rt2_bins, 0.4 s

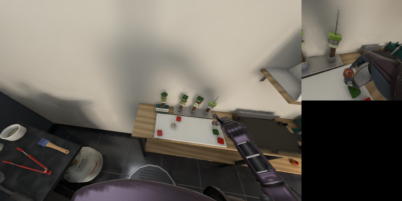R 457 -348 72, 28 20 -94, 64 -77 2, 14, tips 13 20 104, 13 57 105, 6 36 56, -8 34 51, -18 33 46. Base. Head 8 52. Camera 124 7 649, 61 9 -79, 14 -99 0

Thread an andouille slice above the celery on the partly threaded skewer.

0 149 129 197 128 128 128 253 128 129 127 128 126 127 128 129 126 128 129 126 128 129 127 128 128 128 128 128
